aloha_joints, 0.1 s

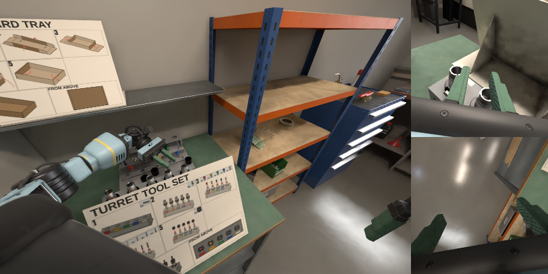R joints 91 63 -56 131 -76 112 -101, 320 -280 302, -1 1 -100, 17 99 1, 110. L joints 59 52 -48 64 -42 95 -97, 466 313 169, -17 -94 -29, -98 18 0, 31. Torso joints 502. Base. Camera 117 30 603, 76 28 -59, 34 -94 0
[1.028, 0.909, -0.834, 1.115, -0.736, 1.657, -1.696, 0.28, 1.587, 1.091, -0.971, 2.283, -1.331, 1.946, -1.756, 1.00, 0.502, 0.000, 0.000, 0.000]

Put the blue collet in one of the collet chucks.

[0.887, 1.038, -0.754, 1.352, -0.754, 1.240, -1.523, 0.28, 1.582, 1.092, -0.974, 2.280, -1.335, 1.944, -1.761, 1.00, 0.503, 0.000, 0.000, 0.000]
